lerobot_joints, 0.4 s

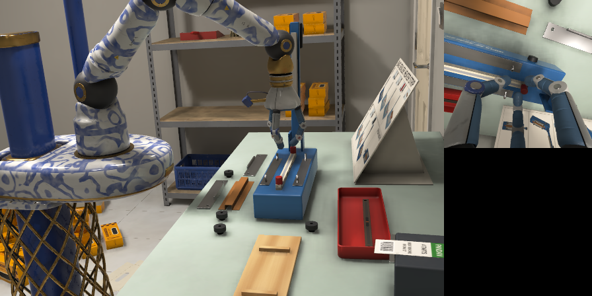R joints 21 42 47 98 -36 56 -38, 534 97 983, 0 0 -100, 23 97 0, 28, tips 0 -23 146, 19 11 146, -20 11 146. Torso joints 594. Base. Camera 764 -1236 1367, -28 92 -28, 96 27 -7
{"j1.pos": 21.5, "j2.pos": 41.6, "j3.pos": 46.5, "j4.pos": 97.7, "j5.pos": -35.6, "j6.pos": 56.2, "j7.pos": -38.3, "grip.pos": 20, "thumb_x.pos": 0.0, "thumb_y.pos": -22.6, "thumb_z.pos": 146.0, "index_x.pos": 18.5, "index_y.pos": 10.9, "index_z.pos": 146.0, "middle_x.pos": -19.6, "middle_y.pos": 10.9, "middle_z.pos": 146.4, "t1.pos": 593.8, "forward.pos": 0.0, "left.pos": 0.0, "turn_left.pos": 0.0}

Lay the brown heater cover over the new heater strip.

{"j1.pos": 26.7, "j2.pos": 27.9, "j3.pos": 38.0, "j4.pos": 114.1, "j5.pos": -23.6, "j6.pos": 45.7, "j7.pos": -5.7, "grip.pos": 26, "thumb_x.pos": 0.0, "thumb_y.pos": -26.7, "thumb_z.pos": 146.9, "index_x.pos": 23.2, "index_y.pos": 13.4, "index_z.pos": 146.6, "middle_x.pos": -23.0, "middle_y.pos": 12.7, "middle_z.pos": 146.4, "t1.pos": 593.8, "forward.pos": 0.0, "left.pos": 0.2, "turn_left.pos": 0.0}
